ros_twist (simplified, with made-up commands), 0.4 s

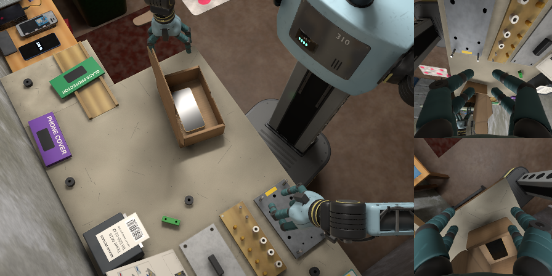R 281 -380 99, -7 6 -100, -69 72 10, 93, tips 18 -55 131, 19 55 131, -19 55 131, -19 -55 132. L 441 188 172, 0 -47 -88, 100 0 0, 30, tips 19 23 131, 19 -23 131, -19 -23 131, -19 23 131. Base. Camera 767 175 1114, -31 -24 -92, -70 71 5

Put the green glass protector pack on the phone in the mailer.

right_twist: {linear: {x: 0.132, y: -0.158, z: -0.006}, angular: {x: -0.12, y: -0.12, z: -0.61}}
right_gripper: {position: 0.094}
right_thumb: {thumb_x: 0.000, thumb_y: 0.000, thumb_z: 0.000}
right_index: {index_x: 0.000, index_y: 0.000, index_z: 0.000}
right_middle: {middle_x: 0.000, middle_y: 0.000, middle_z: 0.000}
right_ring: {ring_x: 0.000, ring_y: 0.000, ring_z: 0.000}
left_twist: {linear: {x: 0.000, y: 0.000, z: 0.000}, angular: {x: 0.00, y: 0.00, z: 0.00}}
left_gripper: {position: 0.030}
left_thumb: {thumb_x: 0.000, thumb_y: 0.000, thumb_z: 0.000}
left_index: {index_x: 0.000, index_y: 0.000, index_z: 0.000}
left_middle: {middle_x: 0.000, middle_y: 0.000, middle_z: 0.000}
left_ring: {ring_x: 0.000, ring_y: 0.000, ring_z: 0.000}
cmd_vel: {linear: {x: 0.000, y: 0.000}, angular: {z: 0.000}}
